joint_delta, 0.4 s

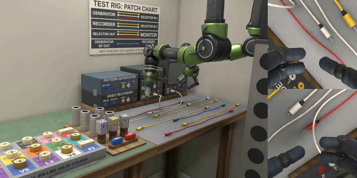R joints -24 -5 94 -26 -109 -32, 421 -135 94, 27 2 -96, 54 83 17, 19, tips 0 -19 129, 12 18 130, -12 17 131. L joints -6 -11 101 -16 -100 -43, 415 192 94, 31 -22 -93, -60 71 -37, 18, tips 0 18 129, 12 -18 130, -12 -17 130. Torso joints 757. Base. Camera -471 1099 413, 72 -66 -21, -67 -74 3

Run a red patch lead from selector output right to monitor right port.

R539549418662495767499t500500500i500500500m500500500 L669555407503436651500t500501500i500499500m500500500 B500500500
